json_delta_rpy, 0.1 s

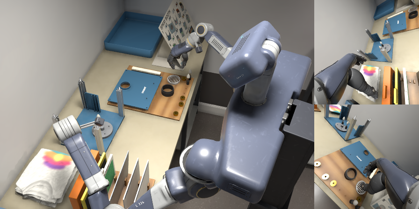R 493 -500 976, 1 0 -100, 89 45 1, 29, tips 15 25 125, 23 69 126, 7 69 126, -10 40 66, -22 39 60. L 571 187 1082, 0 0 -100, -77 63 0, 96, tips 15 12 123, 21 -106 124, 4 -106 125, -13 -107 122, -28 -104 102. Base. Camera -48 700 2055, 34 -61 -72, -88 -48 0

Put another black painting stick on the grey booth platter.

{"right": {"position": {"x": -8.6, "y": -17.8, "z": -6.8}, "rotation": {"roll": 0.0, "pitch": 0.2, "yaw": 0.0}}}
